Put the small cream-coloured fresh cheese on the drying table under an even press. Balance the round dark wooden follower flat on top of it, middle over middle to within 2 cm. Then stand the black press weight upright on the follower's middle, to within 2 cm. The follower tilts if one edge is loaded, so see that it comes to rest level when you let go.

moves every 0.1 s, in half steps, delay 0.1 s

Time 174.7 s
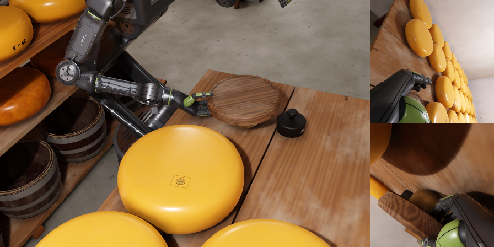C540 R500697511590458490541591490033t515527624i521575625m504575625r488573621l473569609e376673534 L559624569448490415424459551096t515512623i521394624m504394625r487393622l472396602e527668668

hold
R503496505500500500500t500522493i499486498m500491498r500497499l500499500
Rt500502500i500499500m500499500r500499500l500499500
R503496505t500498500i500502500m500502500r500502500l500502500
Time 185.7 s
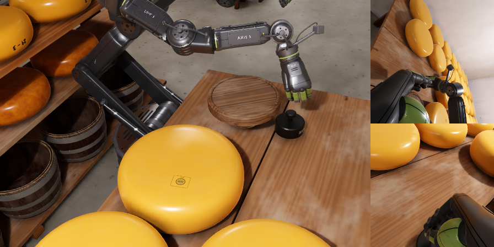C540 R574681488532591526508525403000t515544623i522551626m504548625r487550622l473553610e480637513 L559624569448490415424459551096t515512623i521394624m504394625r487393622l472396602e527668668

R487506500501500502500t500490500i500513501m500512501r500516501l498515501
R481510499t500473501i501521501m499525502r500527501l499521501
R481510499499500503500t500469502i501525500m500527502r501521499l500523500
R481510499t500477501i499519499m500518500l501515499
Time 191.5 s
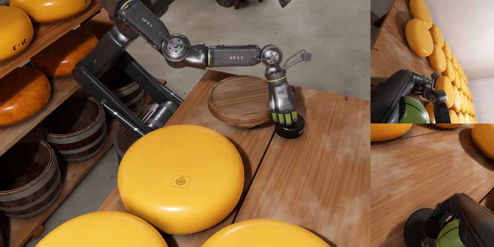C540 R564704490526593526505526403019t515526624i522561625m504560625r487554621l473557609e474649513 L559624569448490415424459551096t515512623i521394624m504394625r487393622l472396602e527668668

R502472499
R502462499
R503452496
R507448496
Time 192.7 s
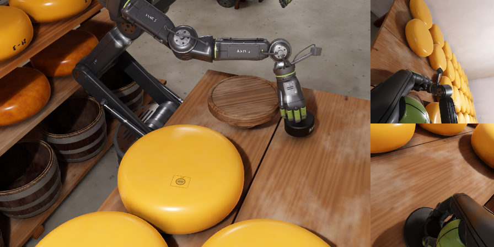C540 R570696486526593526505526404019t514528624i521563626m504562627r487554621l473556609e480642515 L560624568448490415424459551096t515512623i521394624m504394625r487393622l472396602e527668668

hold
hold
hold
R498470501
R498468501
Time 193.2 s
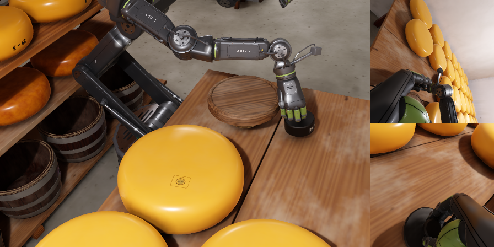C540 R570696486526593526505526404019t514528624i521564626m504562627r487554621l473556609e479642515 L560624568448490415424459551096t515512623i521394624m504394625r487393622l472396602e527668668

hold
hold
hold
R498466501
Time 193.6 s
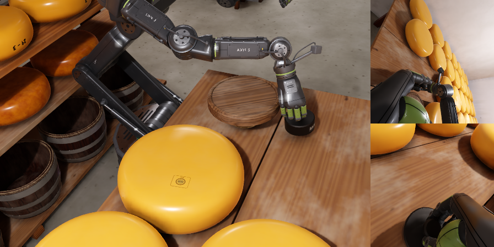C540 R570695486526593526505526404019t514528624i521563626m504562627r487554621l473556609e479641515 L560624568448490415424459551096t515512623i521394624m504394625r487393622l472396602e527668668

R498452501
R498436501
R496424502
R496412502e508466489
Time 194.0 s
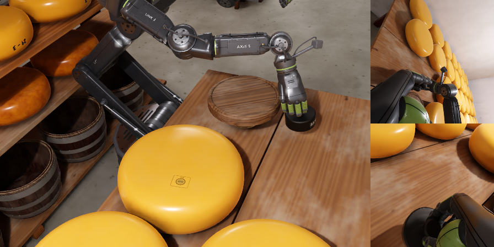C540 R569688486526593526505526404019t513528624i521564626m504562627r487554621l473556609e479639513 L560624568448490415424459551096t515512623i521394624m504394625r487393622l472396602e527668668

R496402502499500498500e509458488
R486402508500500500500e500466484
R475408516e488478477
R455426526e471496468
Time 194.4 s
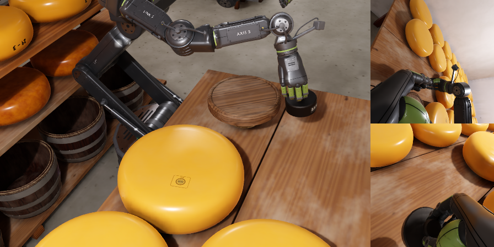C540 R567672487525593527504526404019t513528624i521564626m504562627r487554621l473556609e477635509 L560624568448490415424459551096t515512623i521394624m504394625r487393622l472396602e527668668

R438442536500498500500e458510464
R427466541e452522465
R423480543503500501500e450526470
R423484543e453526475
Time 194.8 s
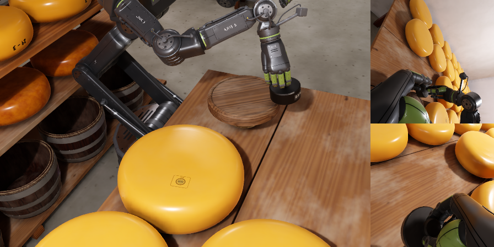C540 R552668495523593527504527404018t514529624i522564626m504560626r487554621l473556609e466640501 L559624568448490415424459551096t515512623i521394624m504394625r487393622l472396602e527668668

R426484544e455522479
R430486542501498502500e456518481
R430484540e459504479
R439484535e462490475
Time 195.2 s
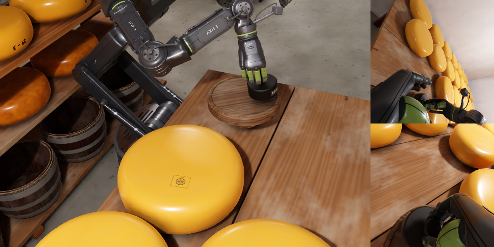C540 R536669504521594528504527404018t514529624i522564626m504560626r487554621l473556609e456645496 L560624568448490415424459551096t515512623i521394624m504394625r487393622l472396602e527668668

R448484530e467482477
R460484524502500499500e476484481
R472484515e486484487
R486482508500500500500e494490494
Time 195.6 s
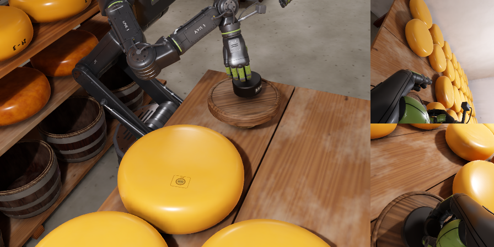C540 R527670509521594528504528404018t514529624i522564626m504560626r487554621l473556609e449643492 L559624568448490415424459551096t515512623i521394624m504394625r487393622l472396602e527668668

Re501492497
R499482503
hold
hold
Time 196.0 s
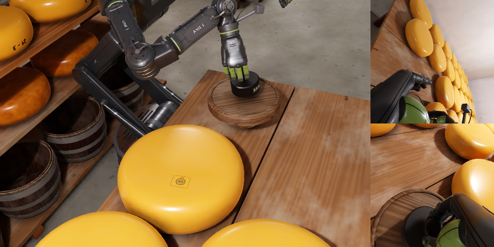C540 R527670509520594528504528404018t514529624i522564626m504560626r487554621l473556609e449643492 L560624568448490415424459551096t515512623i521394624m504394625r487393622l472396602e527668668

hold
R498482501
R498484501
hold
R496484502
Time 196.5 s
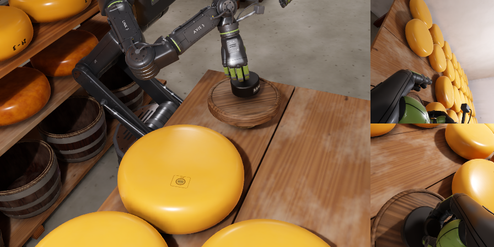C540 R527670509520594528504528404018t514529624i522564626m504560626r487554621l473556609e449643492 L559624568448490415424459551096t515512623i521394624m504394625r487393622l472396602e527668668

hold
hold
R498492501e499488494
R501504502e495484491
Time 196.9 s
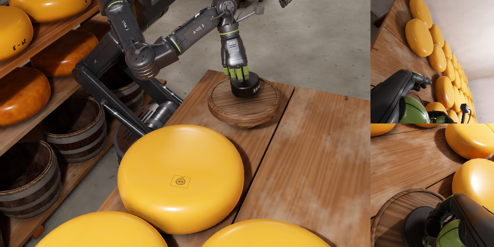C540 R527671509521594528504528404018t514529624i522564626m504560626r487554621l473556609e449642492 L559624568448490415424459551096t515512623i521394624m504394625r487393622l472396602e527668668

R498506501e497490495
R498498501e499496498
R498494501e499498498
R496496502e497500499
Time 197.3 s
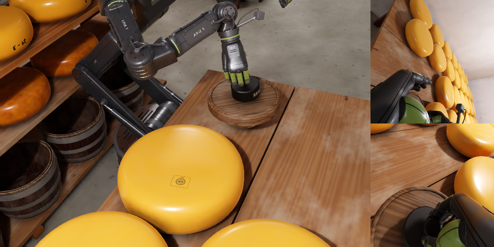C540 R527675510521594528504528404018t515529624i522564626m504560626r487554621l473556609e448642491 L559624568448490415424459551096t515512623i521394624m504394625r487393622l472396602e527668668

Re497500499
Rm501488495
hold
hold
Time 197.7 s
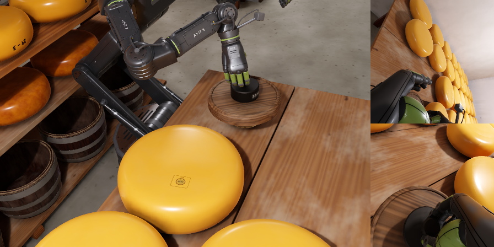C540 R527676510520594528504528404018t517529624i522564626m504559625r487554621l473556609e448642492 L560624568448490415424459551096t515512623i521394624m504394625r487393622l472396602e527668668

hold
R498502501t502529489i498480493m501491496
Rt500510497i499493498m500497499
R496500502t500499500i500501500m500502500r500501500l500501500
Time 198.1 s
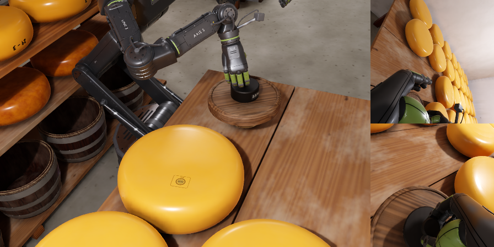C540 R527676510521594528504527404018t517528624i521564626m503558625r487554621l473556609e448642492 L559624569448490415424459551096t515512623i521394624m504394625r487393622l472396602e527668668

Rt500497500i501503500m500504500r500504500l500504500
Rt500495500i500505500m500506501r500506500l500506500
Rt499485500i500515499m500519501r500519500l499520500
Rt499482500i499518499r500525500l499522501
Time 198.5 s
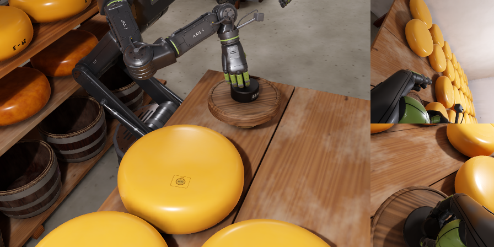C540 R527676510521594528504528404031t517522624i522571626m503566626r487562621l473564609e448642492 L559624569448490415424459551096t515512623i521394624m504394625r487393622l472396602e527668668

Rt499488500i499512499m501516500l500516500
Rm501513500r500508500l501510499
Rt499500500m501511500r500509501l500505499
Ri500499500m500510500r500508501
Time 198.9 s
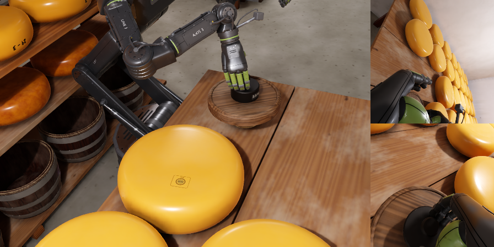C540 R527676510521594528504527404056t516510624i521583625m504580624r488578621l473583609e448642492 L559624569448490415424459551096t515512623i521394624m504394625r487393622l472396602e527668668

Rm500509500r500509501l500502500
R498502501t500501500m500507501r500508500
R498490501r499508500
R497472499e504482495
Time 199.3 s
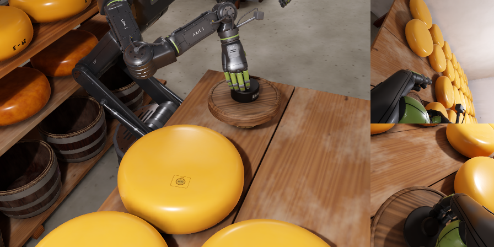C540 R527675510521594528504527404059t515511624i521582625m504588625r488586621l473585609e448642492 L559624569448490415424459551096t515512623i521394624m504394625r487393622l472396602e527668668

R497452499m500498500r500499500e507458487
R495442496m500495500r500496500e504442482
R489446479m500494500r500495500e490446481
R479454457r500497500e474462482
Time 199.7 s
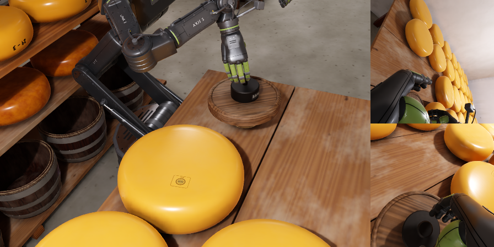C540 R526664508521594528504527404057t515511624i521582625m504584625r487585621l473585609e448632488 L559624569448490415424459551096t515512623i521394624m504394625r487393622l472396602e527668668

R472462435e461476482
R468468424e455480483
R469470426e456480485
R473472437500502500500e462484489
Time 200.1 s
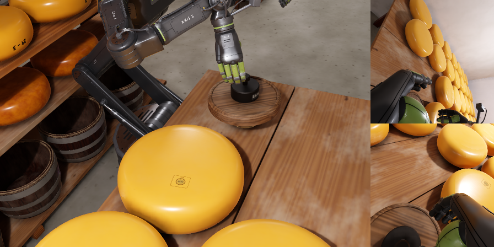C540 R520657492521594528504528404056t515511624i521582625m504582625r487583621l473585609e438627484 L559624569448490415424459551096t515512623i521394624m504394625r487393622l472396602e527668668

R479478452e476486493
R485486467500500500500
R491492484
hold
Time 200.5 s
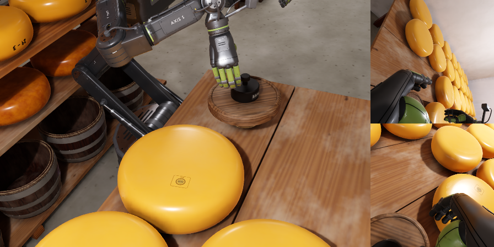C540 R517654484521594528504528404056t515511624i521582625m504582625r487583621l473585609e433625483 L559624569448490415424459551096t515512623i521394624m504394625r487393622l472396602e527668668

hold
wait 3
R499500503
hold
hold
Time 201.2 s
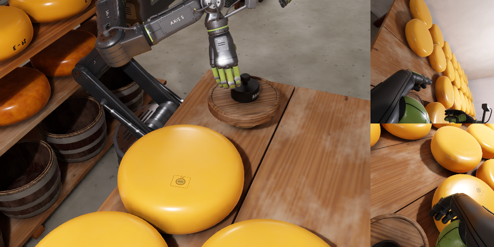C540 R517654484521594528504528404056t515511624i521582625m504582625r487583621l473585609e433625483 L559624569448490415424459551096t515512623i521394624m504394625r487393622l472396602e527668668

hold
hold
hold
hold
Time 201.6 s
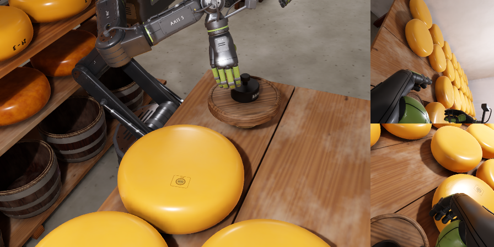C540 R517654484521594528504528404056t515511624i521582625m504582625r487583621l473585609e433625483 L559624569448490415424459551096t515512623i521394624m504394625r487393622l472396602e527668668

hold
hold
hold
hold
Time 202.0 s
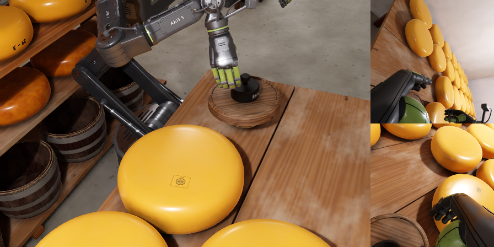C540 R517654484521594528504528404056t515511624i521582625m504582625r487583621l473585609e433625483 L559624569448490415424459551096t515512623i521394624m504394625r487393622l472396602e527668668

done
